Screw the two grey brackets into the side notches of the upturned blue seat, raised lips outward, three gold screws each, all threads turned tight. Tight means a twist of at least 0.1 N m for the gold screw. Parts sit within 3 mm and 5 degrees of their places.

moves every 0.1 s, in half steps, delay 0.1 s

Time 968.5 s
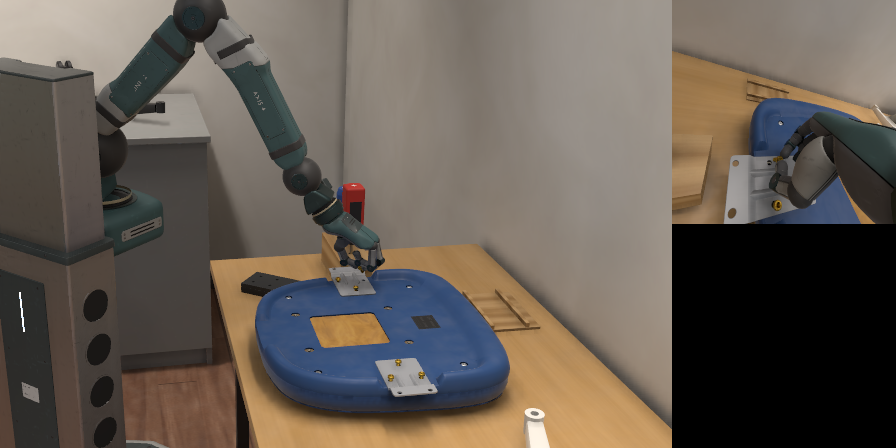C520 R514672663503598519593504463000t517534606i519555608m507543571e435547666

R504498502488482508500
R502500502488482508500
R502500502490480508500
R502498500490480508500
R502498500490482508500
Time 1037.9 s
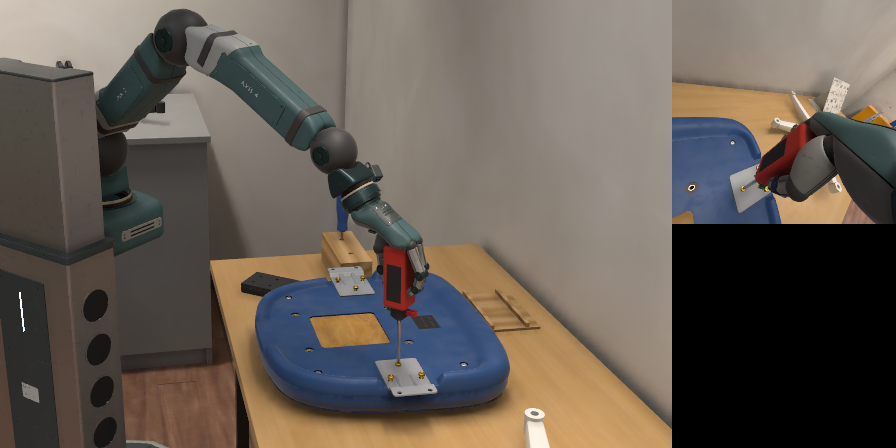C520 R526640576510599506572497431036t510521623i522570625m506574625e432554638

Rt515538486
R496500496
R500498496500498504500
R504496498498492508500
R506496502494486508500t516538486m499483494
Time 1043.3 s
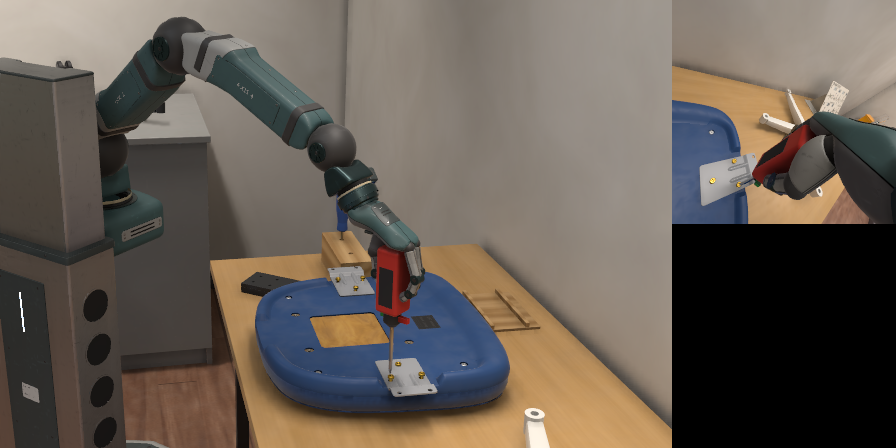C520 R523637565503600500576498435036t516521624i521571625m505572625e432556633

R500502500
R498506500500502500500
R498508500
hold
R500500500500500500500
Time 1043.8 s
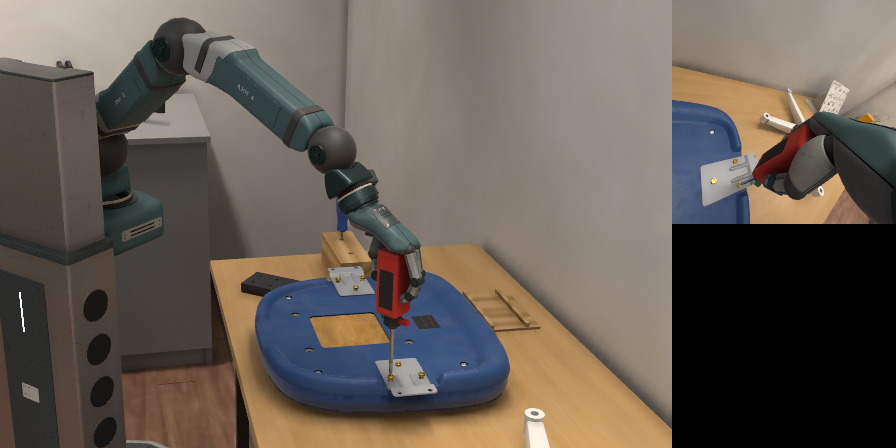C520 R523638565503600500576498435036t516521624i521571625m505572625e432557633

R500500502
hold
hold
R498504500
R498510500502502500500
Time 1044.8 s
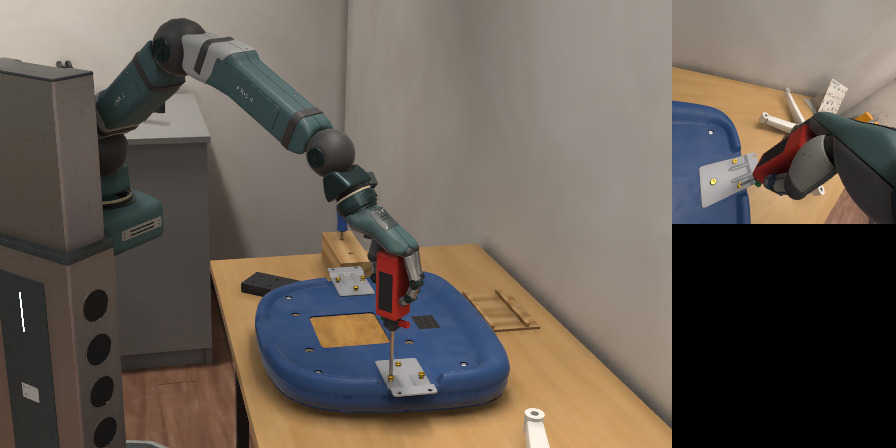C520 R523639564504600501575497434036t515521624i521571625m505572625e432557633

R498512498502502500500
R498512498502502500500
R498512498502502500500
hold
R498510498502502500500
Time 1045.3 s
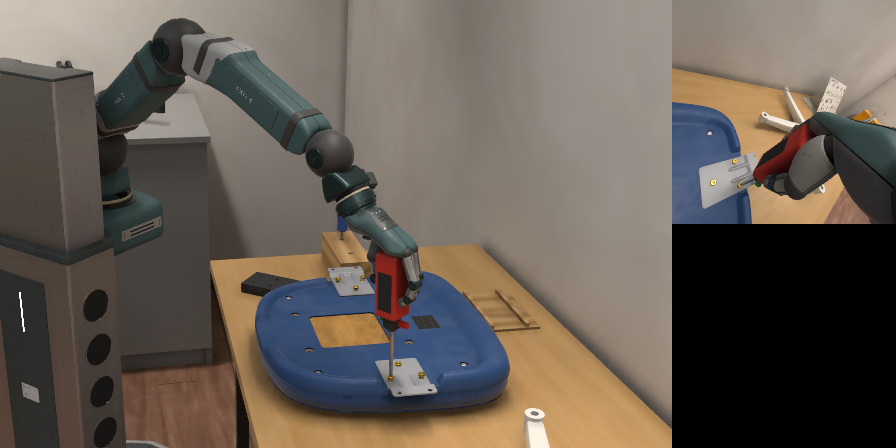C520 R522639564505600501574497432036t515521624i521571625m505572625e432557633

hold
R498510498502502500500
R498512498502502500500
R498512498502502500500
R498510498502502500500
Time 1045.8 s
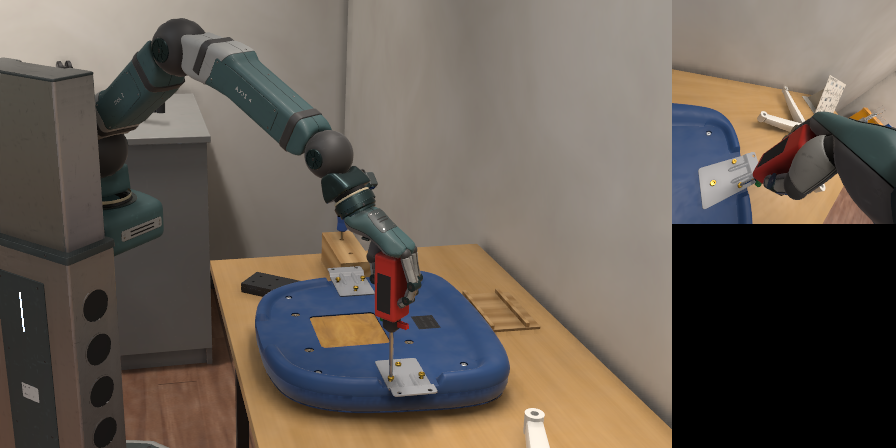C520 R522639564506600502573497431036t515521624i521571625m505572625e432557632

R498510498502502500500
R498510498502502500500
R498512500502502500500
R498512498502502500500
R498510498502502500500
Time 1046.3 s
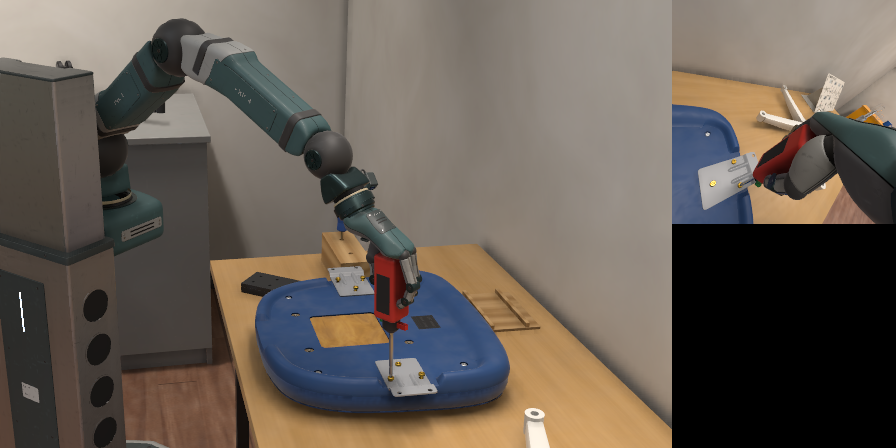C520 R522639564507600503571497430036t515521624i521571625m505572625e432557632

R498510498502502500500
R498510500502502500500
R498512498502502500500
R498510498502502500500
R498510498502502500500
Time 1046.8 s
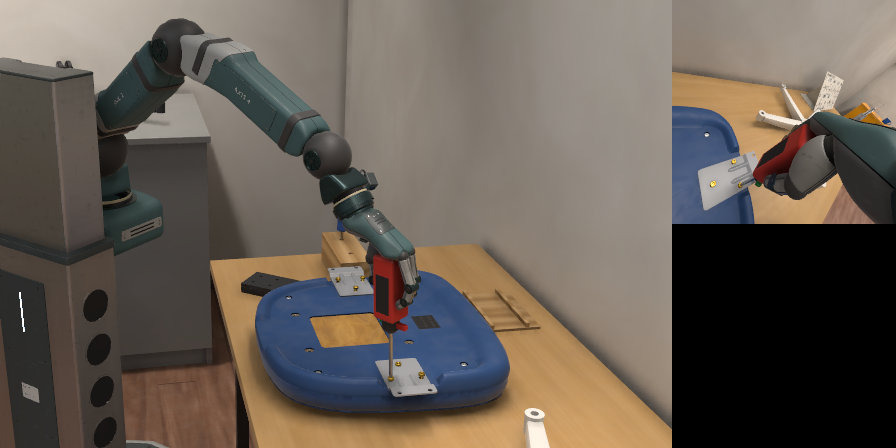C520 R522639563507600504570498429036t515521624i521571625m505572625e432557632

R498512498502502500500
R496510498502502500500
R498510498502502500500
R498510500502502500500
R498510500502502500500
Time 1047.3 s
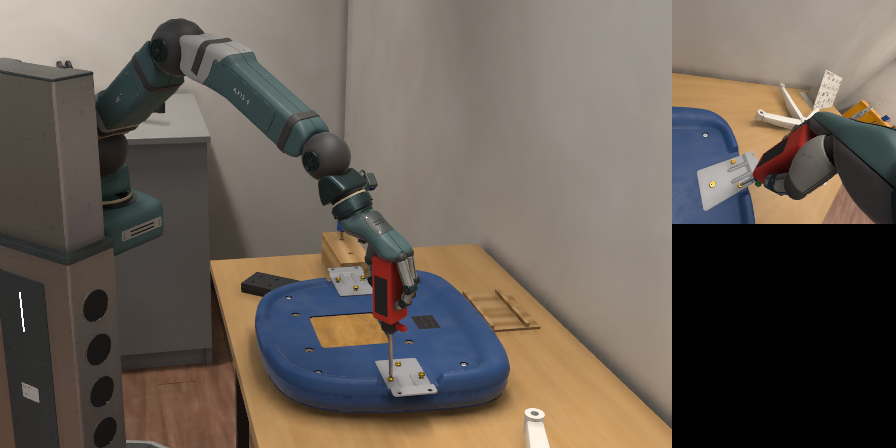C520 R521639563508600505569498427036t515521624i521571625m505572625e431557632

R498510498502502500500
R498510498502502500500
R498510498502502500500
R496510498502502500500
R496512498502502500500
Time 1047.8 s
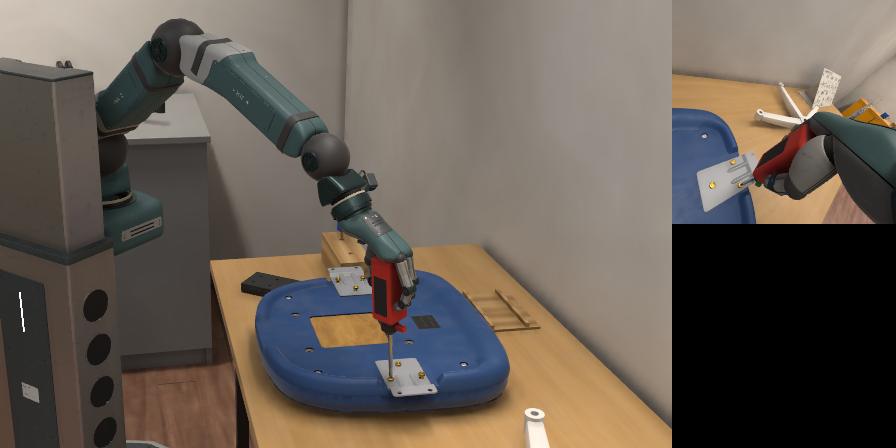C520 R521640563509599505568498426036t515521624i521571625m505572625e431557632

R498510500502502500500
R498510500502502500500
R498510498502502500500
R496512498502502500500
R498512498502502500500
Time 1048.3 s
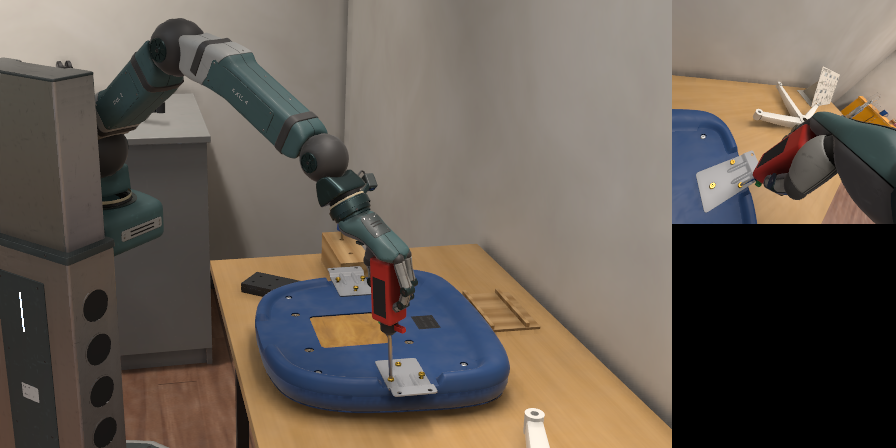C520 R521640562510599506566498425036t515521624i521571625m505572625e431557632

R498510500502502500500
R498510498502502500500
R496512498502502500500
R496512498502502500500
R494512496502502500500t506537486i499475491m499484494
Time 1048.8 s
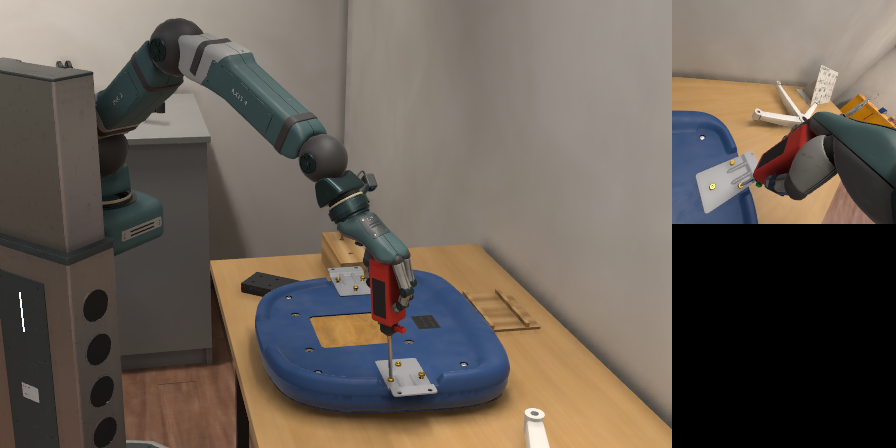C520 R521640562511599506565498424036t513521624i521571625m505573625e431557632

hold
R490512490504504502500t512536487m499482494
hold
R488512486502504502500
Rt514537487
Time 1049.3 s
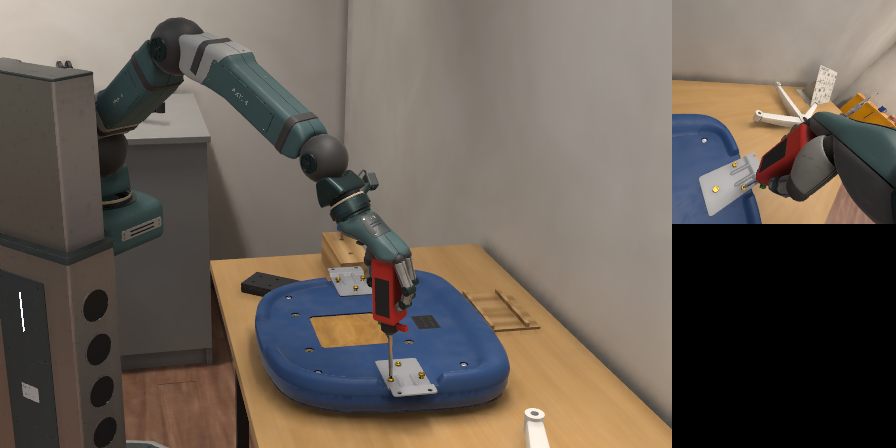C520 R522640563512599507564497424036t509522623i522570625m505574625e431556632

hold
R490512492
R492512494502504502500
R492512492
Rt514537486m499482494
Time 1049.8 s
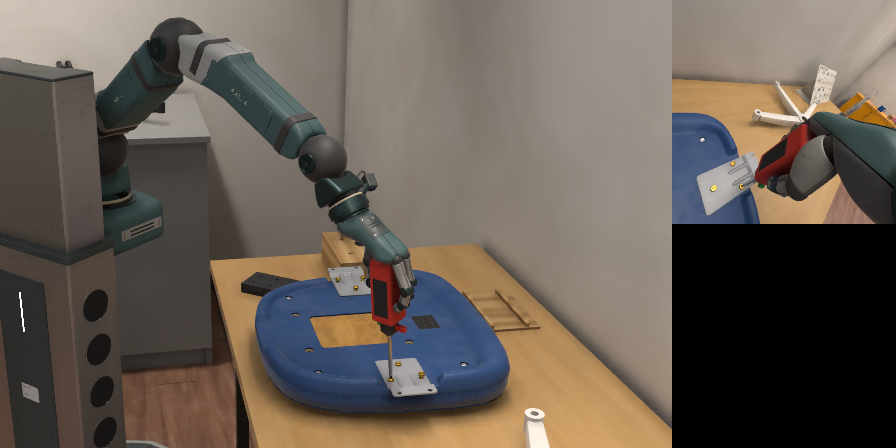C520 R521640563512599507564498423036t510521624i522570625m505574625e431556632

R490512490504504502500
Rt516537486i498475491
R488512488
R502500500500500500500
hold
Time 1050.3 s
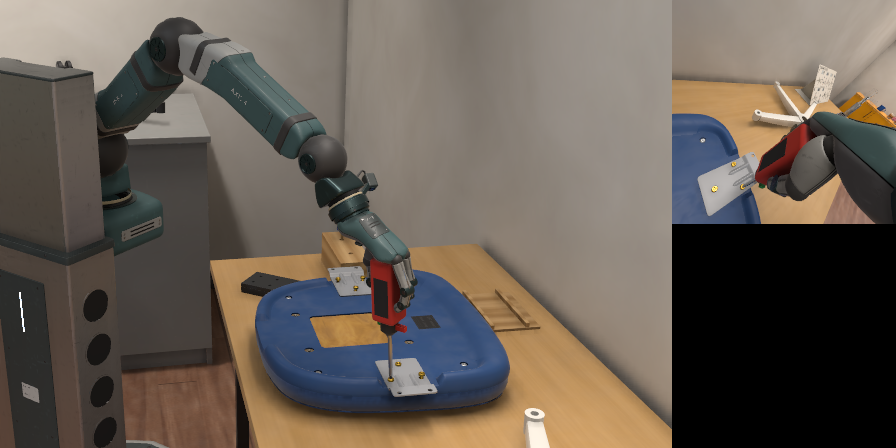C520 R521640563512599507564497424036t510521624i522570625m505574625e431556632

R498500496t517538486
hold
hold
R498498496500498502500
R502496498498494506500t518538485
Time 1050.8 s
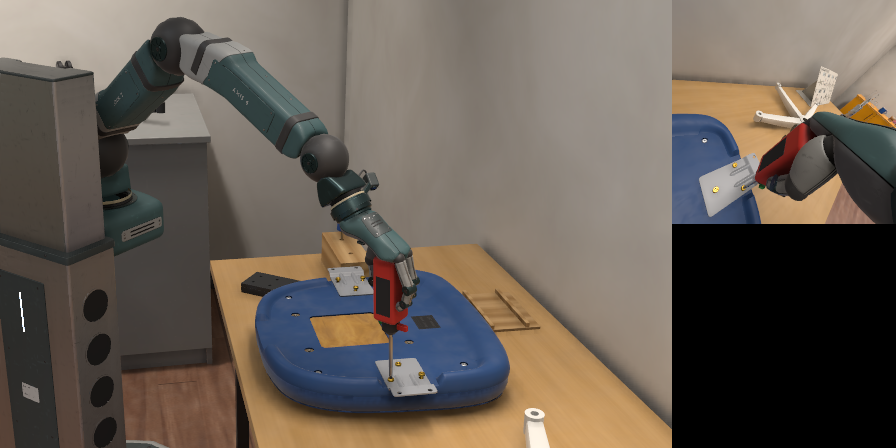C520 R522640564512599506565497424036t511521624i522570625m505574625e431556632

R504494502494488508500
R504494506492482510500
R504494510490480510500
R502496512488480510500
R502496512488480510500
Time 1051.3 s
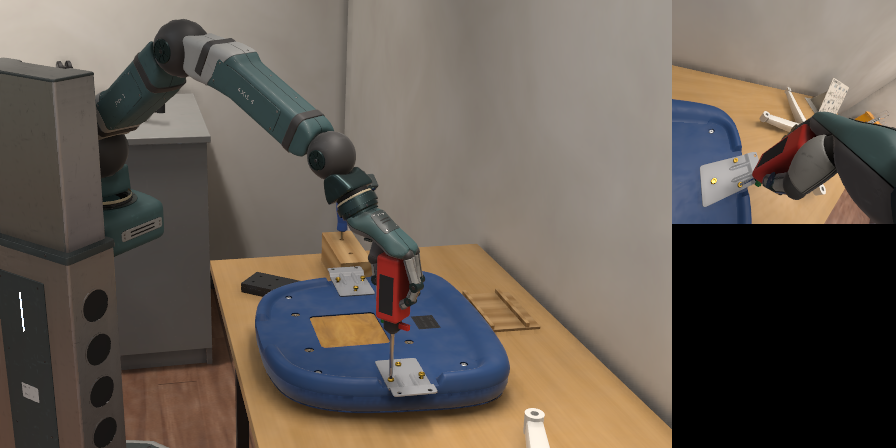C520 R523640565503600500576498435036t518521624i521571625m504572625e432557633

R502496512488480510500t510538486i499474491m500485495
R504496512490480510500
R504494514490480510500t506538486m500487495
R504494514490480510500
R504494514490482508500t501537486i499473490
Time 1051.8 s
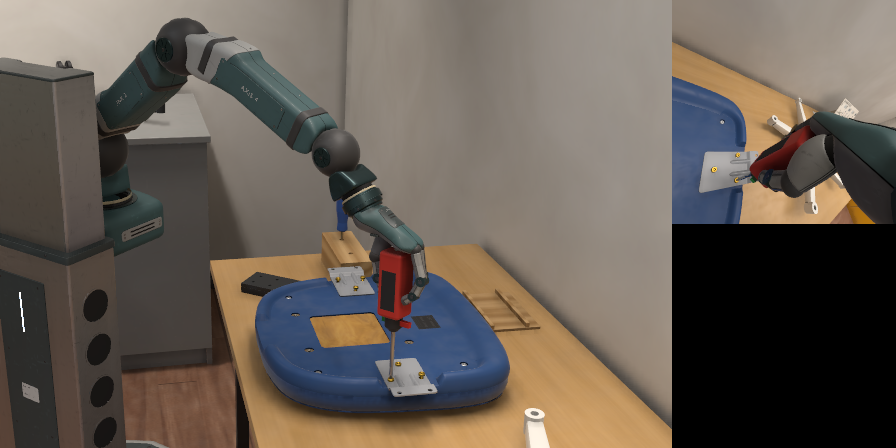C520 R523640567496599489588498452034t525521624i521571625m503570625e433557634

R502490512494488506500
R500486508t498537486
hold
R502494500502502500500t496537487
hold
